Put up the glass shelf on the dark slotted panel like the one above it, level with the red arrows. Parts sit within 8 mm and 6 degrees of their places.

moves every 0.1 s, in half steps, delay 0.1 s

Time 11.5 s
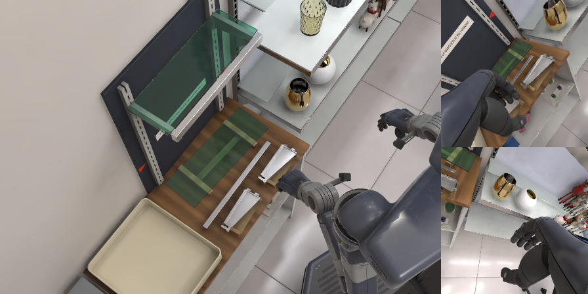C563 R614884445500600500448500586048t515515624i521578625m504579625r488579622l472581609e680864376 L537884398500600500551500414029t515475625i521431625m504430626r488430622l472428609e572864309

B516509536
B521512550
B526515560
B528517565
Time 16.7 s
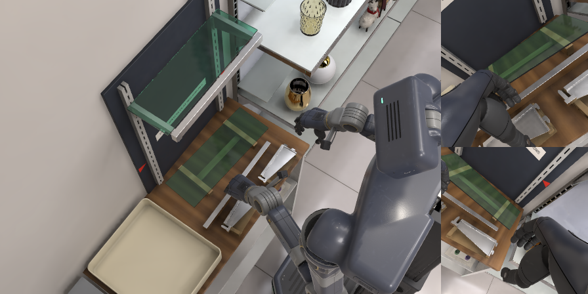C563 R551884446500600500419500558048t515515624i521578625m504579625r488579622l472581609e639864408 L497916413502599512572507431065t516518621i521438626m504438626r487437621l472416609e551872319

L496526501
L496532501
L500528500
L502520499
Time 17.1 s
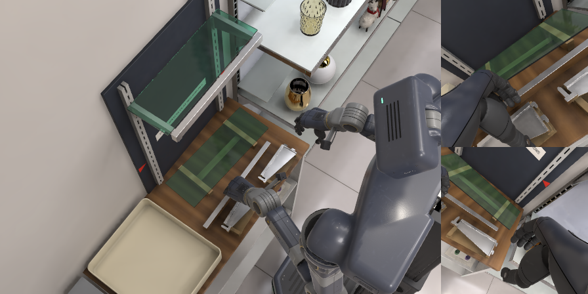C563 R551884446500600500419500558048t515515624i521578625m504579625r488579622l472581609e639864408 L496922413502599512573507431065t516518621i521438626m504438626r487437621l472416609e551872320

L503516498
L503514498
L503512498
L500510497
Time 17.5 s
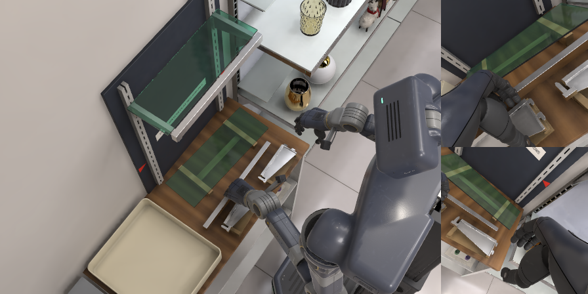C563 R551884446500600500419500558048t515515624i521578625m504579625r488579622l472581609e639864408 L497926413502599512572507431065t516518621i521438626m504438626r487437621l472416609e551872319

L499506498
hold
hold
Lt499488504i501504500r500504501
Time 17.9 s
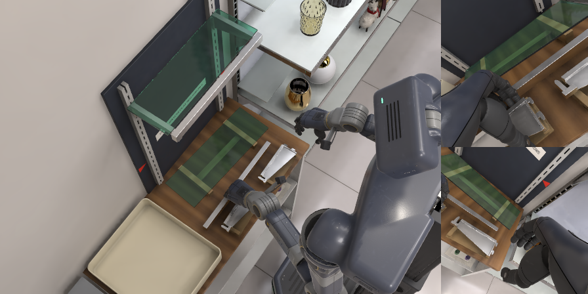C563 R551884446500600500419500558048t515515624i521578625m504579625r488579622l472581609e639864408 L496927413502599512572507431065t516518621i521438626m504438625r487437621l472416609e551872320

Lt498488503i501508497m500502500r500508497
Lt498491502i500508497m500508496r501508497
Lt497497500i500508497r501508497
Lt497493500i499508497r501507496
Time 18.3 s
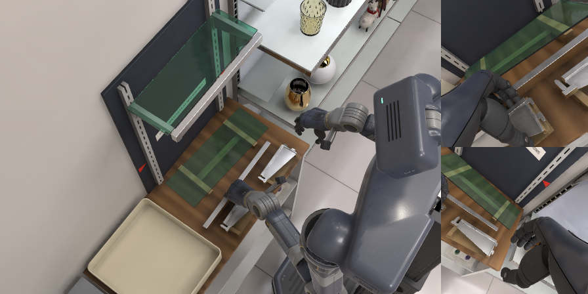C563 R551884446500600500419500558048t515515624i521578625m504579625r488579622l472581609e639864408 L496927413502599512573507432053t513511623i522442624m504444623r488446619l472416609e551872320

Lt497489501i499508497r501507496
Lt499489502i499508497r501507496
Li500509496r501507496
Lt500491501
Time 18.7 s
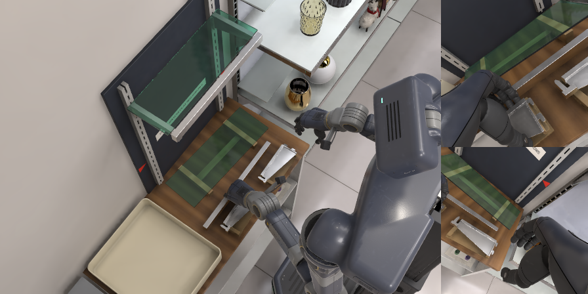C563 R551884446500600500419500558048t515515624i521578625m504579625r488579622l472581609e639864408 L496927413502599512572507431052t513510623i522443624m504445622r488448617l472416609e551872320

hold
hold
R502500496493502500500 L503490498
R502500493486504501500 L505478496
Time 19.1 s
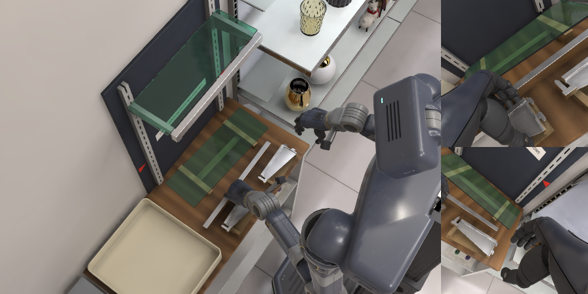C563 R551884446500600499419501558048t515515624i521578625m504579625r488579622l472581609e639864408 L496927413502599512573507431051t515510623i522443624m504445622r488449617l472416609e551872320

R503500488476506501500 L506464495
R504502485466510501500 L508454494501500494500
R504504482458512501500 L512450493505500484500
R504504479454514502500 L515450494508500474500
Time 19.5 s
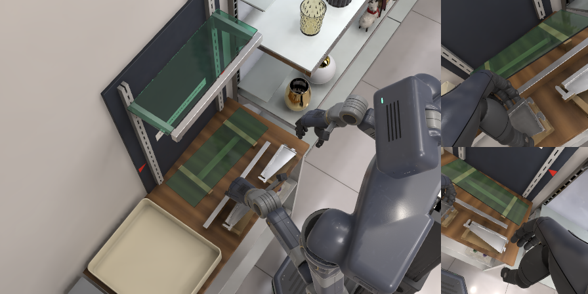C563 R551884442498596473423516562048t515515624i521578625m504579625r488579622l472581609e633867406 L498917412508599514573504432051t515510623i522443624m504445622r488449617l472416609e552872318

R504504479451514502500 L520456493511500462500
R506504478451514502500 L521460492515498451500
R505506476451514502500 L522464493517498447500
R505506476451514502500 L522466493517500447500
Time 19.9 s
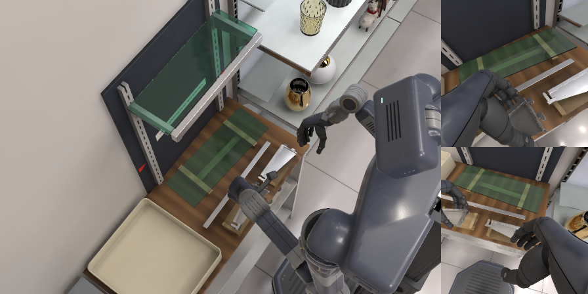C563 R551885435491579440430538560048t515515624i521578625m504579625r488579622l472581609e626869404 L504908411541588525572486432051t515510623i522443624m504445622r488449617l472416609e552872321

R506506478451514502500 L524466492519500446500
R508508477451514502500 L525466493519500446500
R506508475453514501500 L525468493518500444500
R505510474453514501500 L528468494518500444500
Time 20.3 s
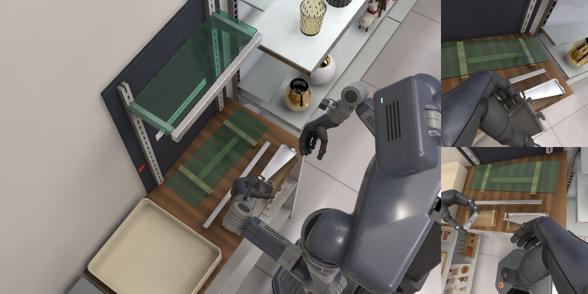C563 R552886430484555418435556551048t515515624i521578625m504579625r488579622l472581609e625869403 L510901410569564535564470429051t515510623i522443624m504445622r488449617l472416609e551873325

R505510474451514502500 L528470494518500444500
R507510472451514502500 L528470494518498444500
R507510472451514502500 L528470494519498446500
R507508472451514502500 L531472494519500446500
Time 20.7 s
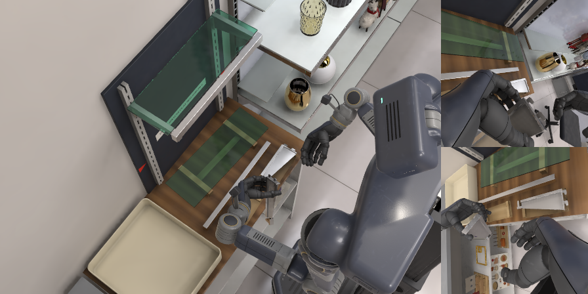C563 R552887423472516405439573531048t515515624i521578625m504579625r488579622l472581609e626868399 L518892409589518542545454423051t515510623i522443624m504445622r488449617l472416609e550873327

R507510472451514502500 L531472494516500445500
R507510470452514503500 L532472496516500445500
R506510468454514502500 L532472496519500446500
R506510468453514501500 L534472495519500446500
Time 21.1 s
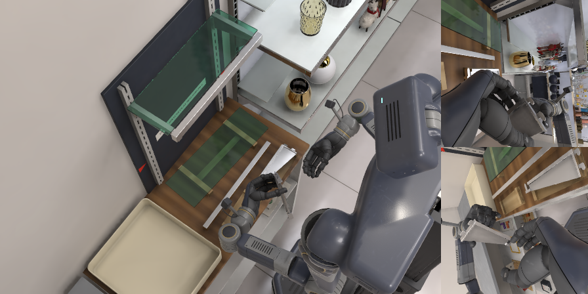C563 R553887417462480410439579508048t515515624i521578625m504579625r488579622l472581609e629866394 L524884408587474542525450417051t515510623i522443624m504445622r488449617l472416609e552873325

R506508468451514502500 L536470495518500444500
R506508468451512502500 L538470497516498445500
R505508471457512503500 L533472497515498451500
R505506474463510501500 L530476497515500456500
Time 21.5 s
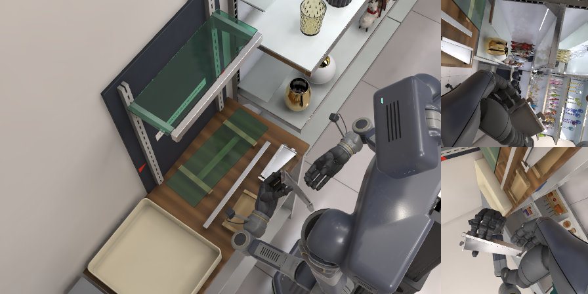C563 R553888412455452425438578488048t515515624i521578625m504579625r488579622l472581609e631864391 L530877408571440537508454412051t515510623i522443624m504445622r488449617l472416609e555872321

R503504480473508501500 L523482498510500467500
R503502488483506500500 L514488499507500480500
R501502494 L507494500504500489500
hold
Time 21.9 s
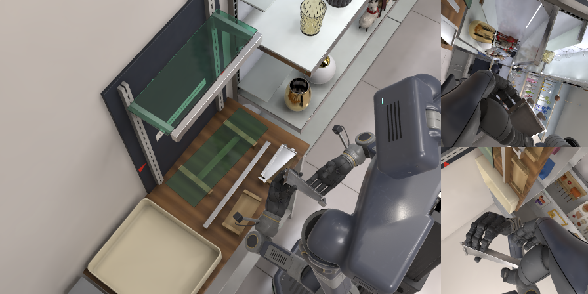C563 R554888408451439438437574477048t515515624i521578625m504579625r488579622l472581609e632862388 L534873407555423532498461408051t515510623i522443624m504445622r488449617l472416609e558871318

hold
R502498499
R500498497t500504500i500496500m500496500r500496500l500495500
R495492494t500505500i500495500m500495500r500495500
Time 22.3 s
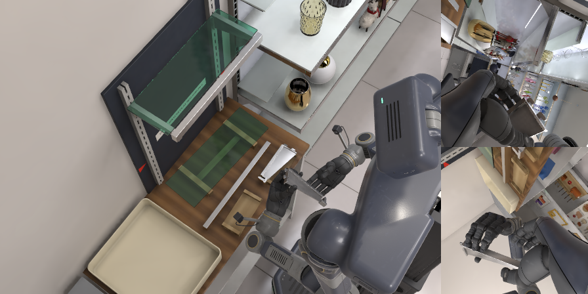C563 R554888408451439438437574477047t515516624i521577625m504578625r488578622l472580609e632862388 L534873407555423532498461408051t515510623i522443624m504445622r488449617l472416609e558871318

R489486486501500502500t500505500i500495500m500495500r500495500l500495500
R483478478502500503500t500504500i500495500m500495500r500495500l500495500
R477472472t500504500i500495500m500495500r500495500l500495500
R475470471t500504500i500495500m500495500r500495500l500495500
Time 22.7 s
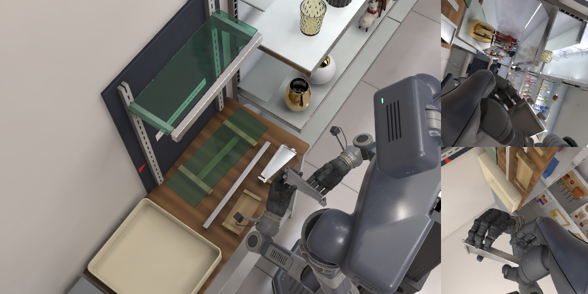C563 R550884404452439437436573478034t515522624i521570625m504571625r488571622l472572609e634860386 L534873407555423532498461408051t515510623i522443624m504445622r488449617l472416609e558871318

R478472471t500504500i500495500m500495500r500495500l500495500
R483476475t500504500i500495500m500495500r500495500l500495500
R487482480t500504500i500495500m500495500r500495500l500495500
R493490488t500504500i500495500m500495500r500495500l500495500
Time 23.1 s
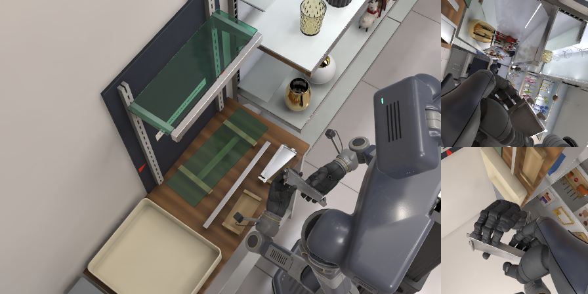C563 R545878399452439437436573478023t515527624i521564626m504564625r488565622l472566609e636858384 L534873407555423532498461408051t515510623i522443624m504445622r488449617l472416609e558871318

Rt500504500i500495500m500495500r500495500l500495500
R502498499t500505500i500494500m500495500r500494500l500495500
Rt500505500i500494500m500495500r500494500l500495500
Rt500505500i500494500m500495500r500494500l501495500
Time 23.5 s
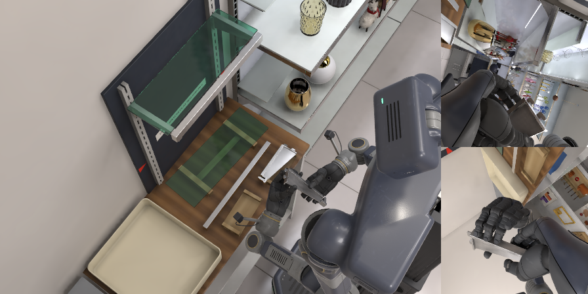C563 R545878398452439437436573478011t515532624i521557626m504558625r488558622l472560609e636858383 L534873407555423532498461408051t515510623i522443624m504445622r488449617l472416609e558871318

Rt500505500i500494500m500495500r500494500l501495500
Rt500505500i500499499m500495500r500495500l500495500
Rt500505500i500500499m500495500
Rt499505500l500498500
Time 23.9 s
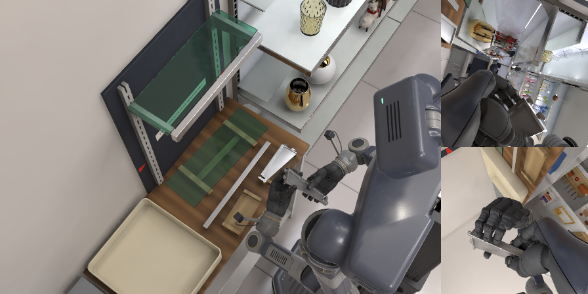C563 R545878398452439437436573478001t516538625i521554625m504553626r487552622l472554609e636858383 L534873407555423532498461408051t515510623i522443624m504445622r488449617l472416609e558871318

Rt500505498i500497499r500498499l500496500
Rt501515494i499491497m500495497r500496498
Rt503525488i499486494m501492495r501495498
Rt504528487i499485494m501491495r501495498 Lt500494501i499507497r501505498
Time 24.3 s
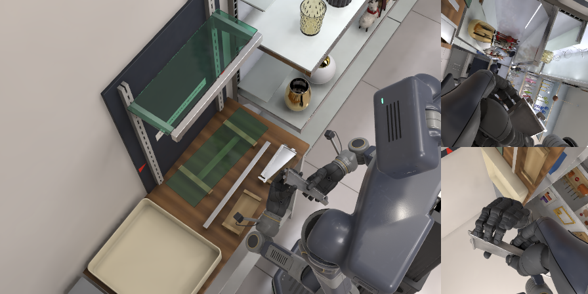C563 R545878398452439437436573478000t515540624i521553625m504552626r487551622l472550609e636858383 L534873407555423532498460408051t515510623i522443624m504445622r488449617l472416609e558871318

Rl501498499 Lt500498500i500502499m500501500r500502499
R500500500t503527487m500491495 L502498499501500502500t500501500i500499500m500499500r500499500l500499500
Lt499502500i500498500m500498500r500498500l500497500
L500500497t500502500i500497500m500496500r500497500l500497500
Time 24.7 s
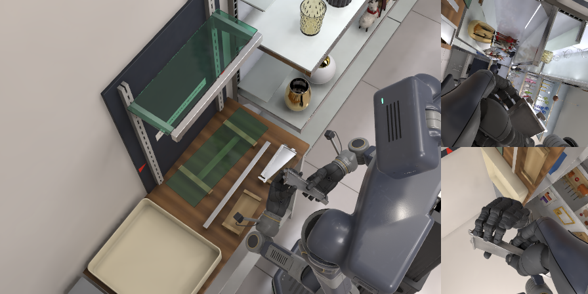C563 R545878398452439437436573478000t516540624i522552625m504551625r488550621l472549609e636858383 L534873407555423532499461408054t515512622i523441624m504444622r488448617l472415609e558871318

L498504497t500503499i500496500m500495500r500496500l501498500
R500498500502500499500 L494510495499500498500i500479501m500481502r499478503l500492498
R498498507506502498500 L488516491t500501500i500463502m500465503r499459505l500486495
R493500518510504493500i497484493m501492496 L483522488498500501500t500498501i499465501m500462502r500458504l500487494
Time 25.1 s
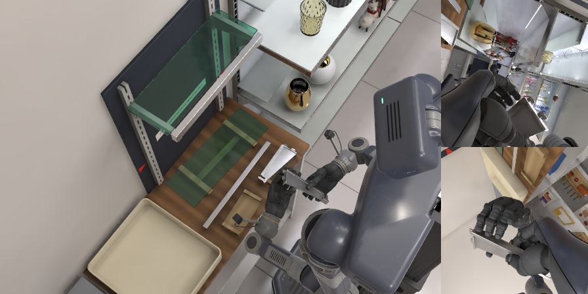C563 R545878399451441436436575480000t516540624i522553625m504551625r488549621l473549609e636858383 L532875406555423532498460408080t515515622i523419626m504423625r487424622l472404607e557871319

R484500535519506486500 L476526481494496502500i499476498m500472500r501476501l500491496
R477498550530510477500 L467526470487494502500i499490498m500486500r500488499
R473498563535512471500i502483492r500499500 L459524456475488504500m500494500r500493499
R469500571540514467500 L452520446468484507500
